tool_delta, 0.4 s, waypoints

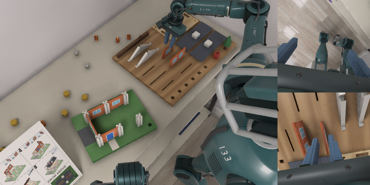R 141 1011 916, -12 99 -12, -72 0 69, 21. L -20 853 188, 0 100 0, 18 0 98, 110. Base. Camera 1114, 0 84 54, 100 0 0

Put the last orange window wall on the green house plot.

R495500538 B500500500
